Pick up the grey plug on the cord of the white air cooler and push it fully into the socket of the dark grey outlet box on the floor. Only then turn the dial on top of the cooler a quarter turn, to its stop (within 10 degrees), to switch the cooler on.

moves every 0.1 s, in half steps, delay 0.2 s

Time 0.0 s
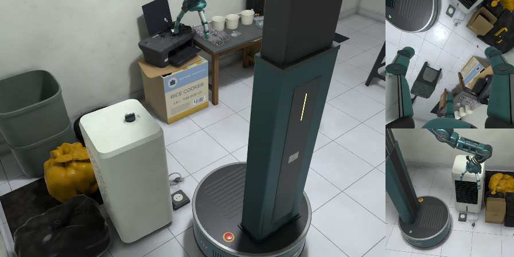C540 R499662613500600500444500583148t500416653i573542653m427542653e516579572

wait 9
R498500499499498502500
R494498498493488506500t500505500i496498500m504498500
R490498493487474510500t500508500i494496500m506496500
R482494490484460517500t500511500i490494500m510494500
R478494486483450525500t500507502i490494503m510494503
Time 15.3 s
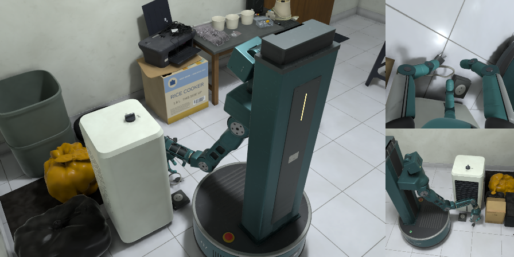C540 R467854593538593501549481415049t500467652i529517653m471517653e509794540

hold
hold
hold
hold
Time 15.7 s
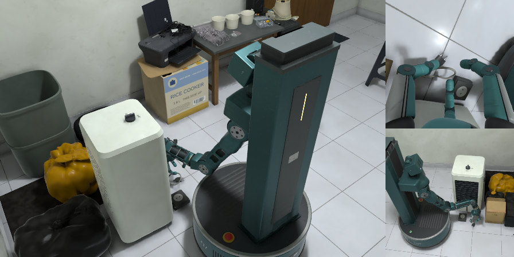C540 R467855593538593501549481415049t500467652i529517653m471517653e509796540

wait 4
R506520500499500491500
R511542500501502483500
R506558500501502487500
R502564501500500494500
R500564500
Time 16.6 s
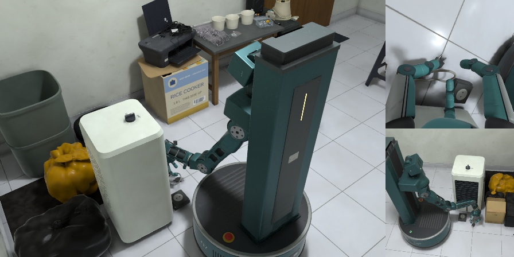C540 R468860593543590501547478414049t500467652i529517653m471517653e506794541

R500556500
R500544500
R500532500
R500522500
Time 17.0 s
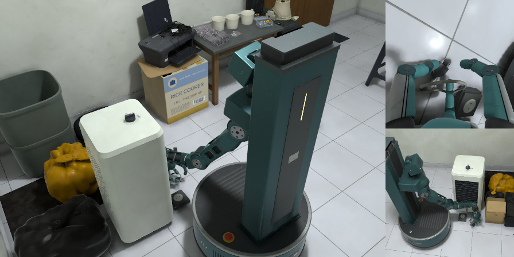C540 R469872593546589501546477414049t500467652i529517653m471517653e501790545

R498514499
R500508500
R501506498
R501506498t500499501
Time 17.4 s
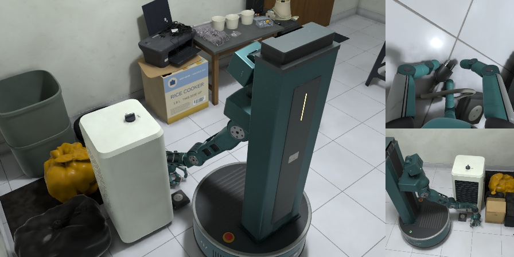C540 R469877593546589501546477414049t500467652i529517653m472516652e497787547

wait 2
Rt500498501
Rt500501501i497498500m502499500
Rt500504501i495497500m504498501
Rm504498500
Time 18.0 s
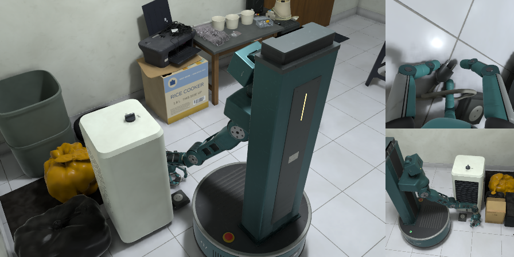C540 R469877593546589501546477414048t500468652i529517653m472516652e497786547

Rt500504500i496498500m504498500
Rt500505498i495497498m505497498
Rt500509497i490494496m510494496
Rt500512496i486492494m515492494
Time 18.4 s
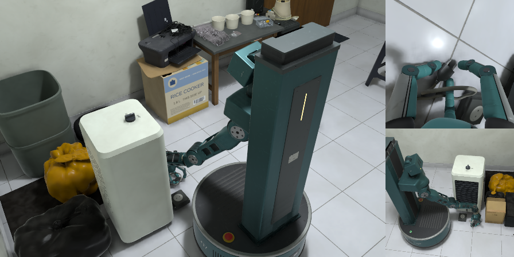C540 R468877593545589502547478414040t500472653i524514653m475514653e497786547

hold
Rt500511496
hold
Rt500512496m514492494
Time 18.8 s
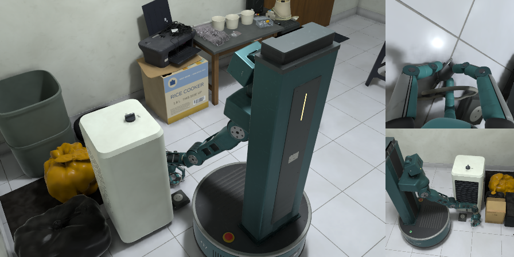C540 R468878593545589502547478414027t500474652i512507648m477513652e497786547

hold
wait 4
R503500497e503498499
R503490497e503490499
R503474499t500510496i501501501m512493495e503474499
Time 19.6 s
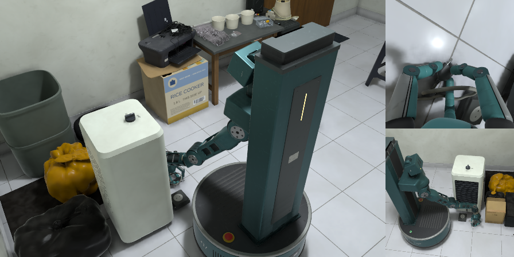C540 R468878593545589502547478414025t500474652i509505647m477513652e497786547

R500458500t500507498i505503503m508495497e505466498
R500448500t500506498i506504503m507496498e512468492
R501452498e511468494
R500456500t500506498e505462498
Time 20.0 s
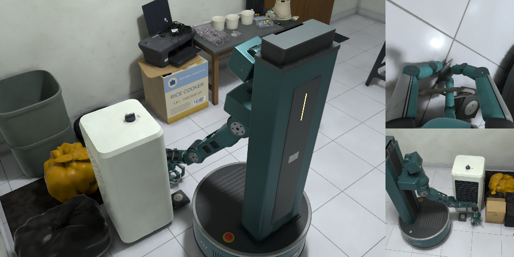C540 R469870593546589501546477414028t500474652i513507649m477513652e498781546

R500460500e502460501
R500462500e500460500
R500462500e503462499
R500462500m509495497e502462501
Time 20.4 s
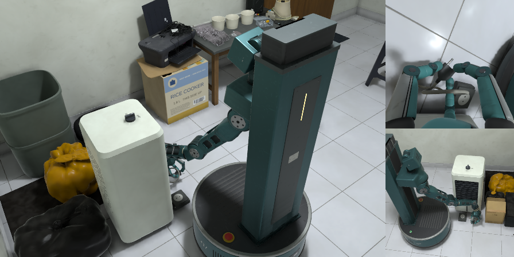C540 R469862593546589501546477414030t500474652i515509649m476514653e499775546

R500462500t500507498i499499500e503462499
R500464500i498499500m510494496e499460502
R500462500t500508497i497498499m512494495e500460500
R500462500t500509497i497498499m513493495e500458500
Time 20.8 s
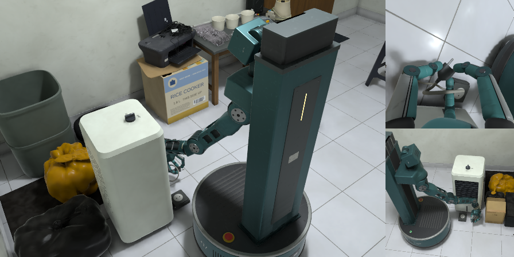C540 R469854593546589501546477414030t500474652i515509650m476514653e499767546

R500460500t500510496i496498498m514492494e502460501
R500464500t500511496i496498498m515492493e499456502
R500476500i496498498m516491493e490450509
R500490500e491466507
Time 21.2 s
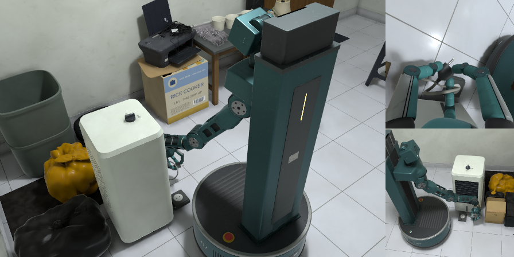C540 R469846593546589501546477414027t500475652i511506648m477514653e499759546

Re497490503
hold
hold
hold
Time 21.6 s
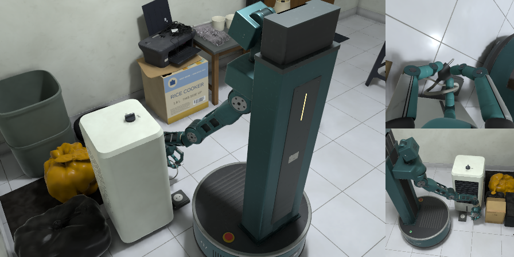C540 R469844593546589501546477414024t500475652i508505647m477513653e497752547

R499508487501508507500t500513495i498499498m519490491
R496516472502516512500t500518492i492495494m525486486
R497522460503522514500t500519491i491495494m526486485
R496524453506528518500t500520491m527485485
R500526450505530519500i497498499m527486486
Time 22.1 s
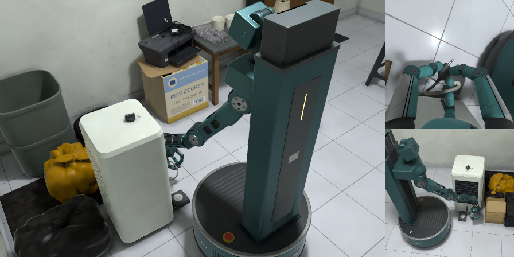C540 R468846589541591499541480411020t500476652i504502644m477513652e500756544

R498524454505530519500
R500520459507530520500
R502518460507530520500m527486485
R503516462507530520500
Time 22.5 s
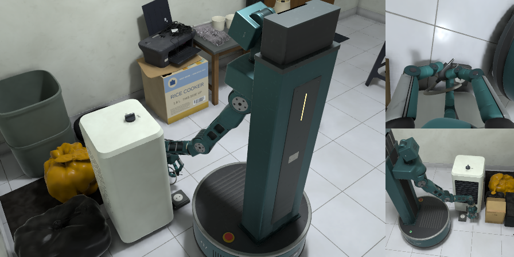C540 R467851580529596495526487404017t500476652i500500641m477513652e505761538

R502514464507530520500
R503514467507530520500t500519492m527486485
R504512471506528522500m527486485
R503512473506528522500m527486485
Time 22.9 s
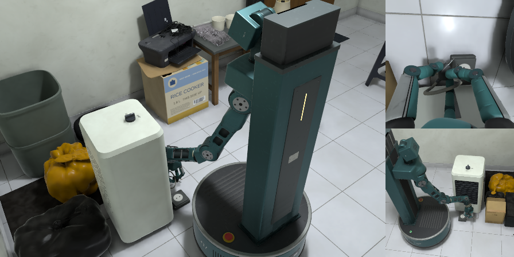C540 R467855572514599496505495400017t500476652i499500641m477513652e513766532

R505512474508528523500m528486485
R504510476508528523500m528486484
R503510477508528523500m528486484
R500510478508526523500m527486485
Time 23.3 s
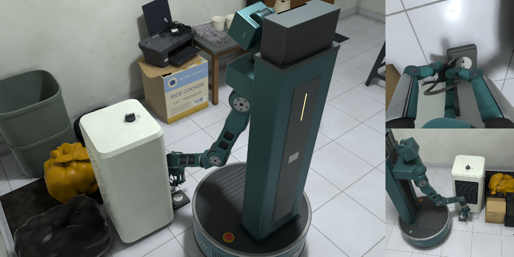C540 R468857566497600500485499401017t500476652i499500641m477513652e521769527

R502512479508526523500m528486485
R504512480507526525500m528486484
R501512483509526525500m528486484
R501512483509526525500m528486485
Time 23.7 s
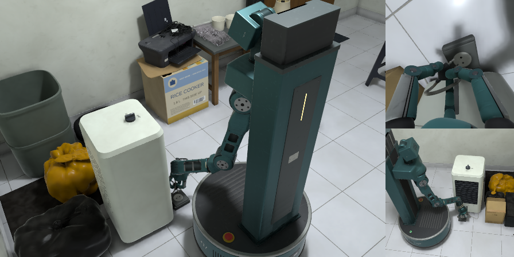C540 R468860562481598508466501406017t500476652i499500641m477513652e527771523

R500512485507524525500m528486485
R503510488507520520500m528486484
R499506493505514515500m527487485
R500502496502508510500m527487485
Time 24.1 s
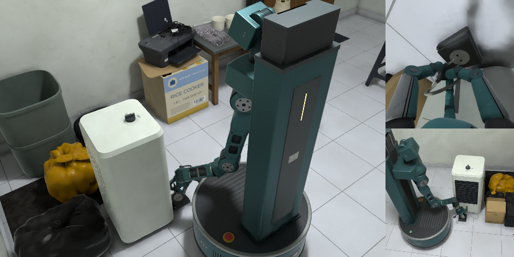C540 R468862559465592519448498415017t500476652i499500641m477513652e532772520

Rm528487484
Rm528487484
Rm528487484
Rm528487485
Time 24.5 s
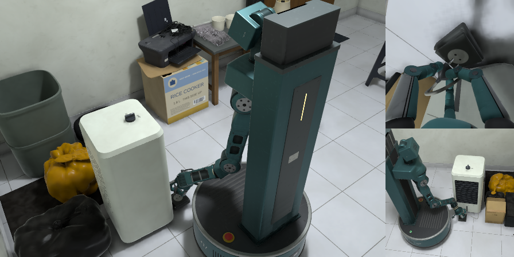C540 R467863558461589523443496418017t500476652i499500641m477513652e532772519

Rm528487485
R500500500m528487484
R503506497501500498500m528487484
R506510496m528487484
R506512496m528487485
R503512497m528487485
R501510498m528487484
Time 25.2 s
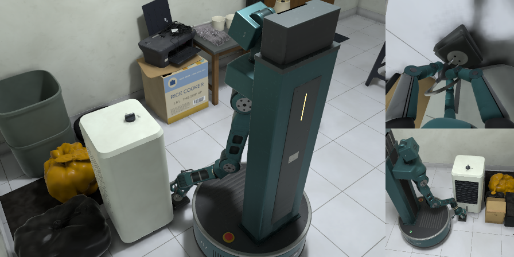C540 R468864557462589523443497418017t500476652i499500641m477513652e531772519

R501508498m528487484
R502504494m528487485
R505502493499498497500m528487485
Rm528487485
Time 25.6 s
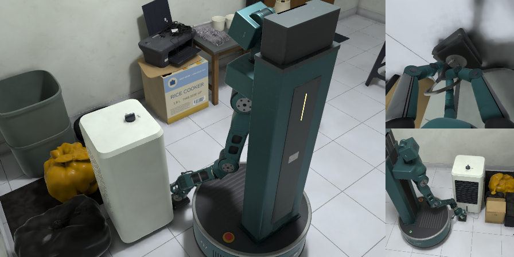C540 R468866557462589523443497418017t500476652i499500641m477513652e530772520

Rm528487485
R501500498m528487485
Rm528487485
Rm528487484
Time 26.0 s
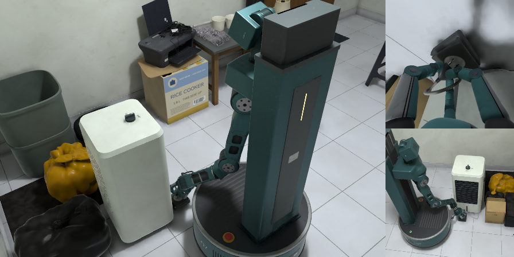C540 R469866556462590522444497417017t500476652i499500641m477513652e531772519

Rm528488484
Rm528488484
Rm528488485
R499498502m528488485
R497494501m528488485
R494492504502500501500m528488485
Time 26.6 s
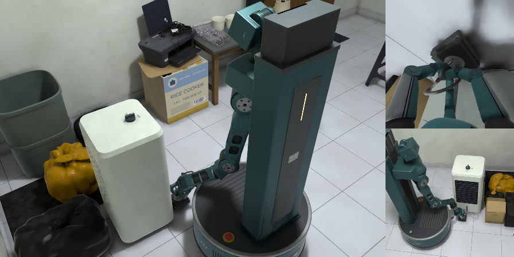C540 R469866556462590522444497417017t500476652i499500641m477513652e531772519

R491494507504500502500m528488484
R490498509506500500500m528488484
R490500509506500500500m528488484
Rm528488485
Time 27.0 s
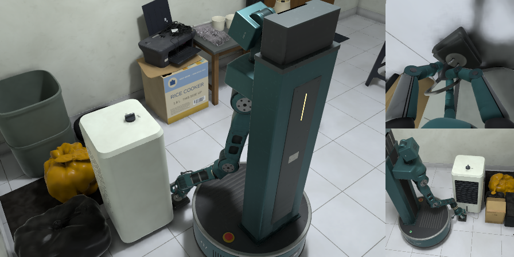C540 R468865557462589524444498417017t500476652i499500641m477513652e530772519

Rm528488485
R500498500m528488484
Rm529488484
Rm529488484
Rm529488484
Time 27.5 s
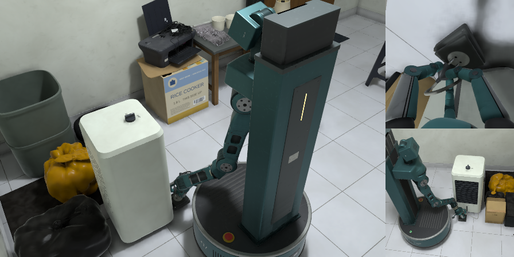C540 R467865558462589526444500417017t500476652i499500641m477513652e528771520

Rm529488484
R503500497497498501500m529488484
R504500495m529488484
R504502495497498501500m529488484
R502506496m529488484
R503510499t499519492m529488484
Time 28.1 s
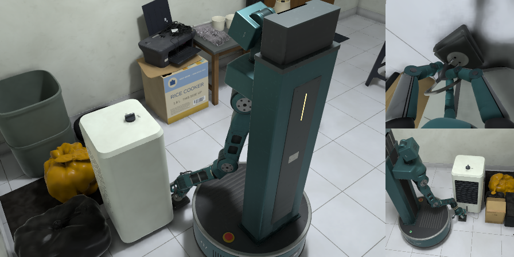C540 R467865558462589524445499417017t500476652i499500641m477513652e530771520

R501508498t499519492m529488484
R504504495498498499500t499519492m529488484
R505502493496496498500t499519492m529488484
Rm529488484
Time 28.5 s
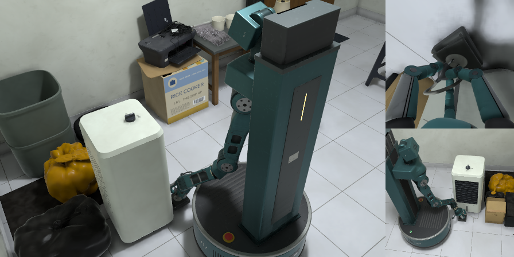C540 R467867557461589523445498416017t500476652i499500641m477513652e529771520

Rm529489484
Rm529489484
Rm529489484
R506502496499500497500m529489484
R507502494498498495500t499519491m529489484
R508500492496494494500m529489484
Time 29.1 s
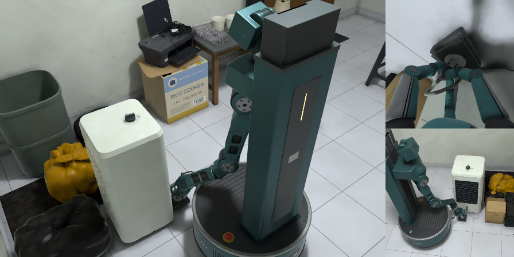C540 R468867557461589522447497416017t500476652i499500641m477513652e530772520

R508500491495494491500m529489484
R509500489495494491500m529489484
R507500488494492489500m529489484
R507500488492492488500t499519492m529489484
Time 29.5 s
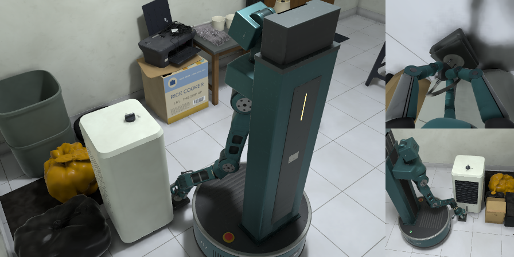C540 R468866555464591519449498414017t500476652i499500641m477513652e531772519

R507502490494494489500t499519492m529489484
R508502491495494491500m529489484
R508502491495494491500t499519491m529489484
R508504491495494491500t499519491m529489485
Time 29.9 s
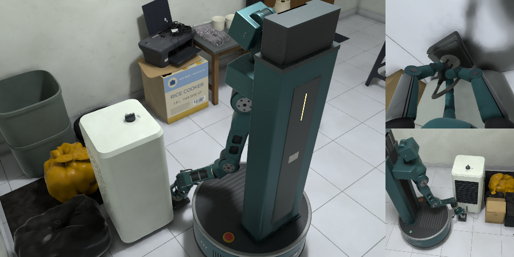C540 R469865554469594514453498412017t500475653i499500641m478513652e531772519

R508504491497496492500t499520491m528489485
R508506492498496495500t499520491m528489485
Rt499520491m528489485
R504504495t499520491m528490485
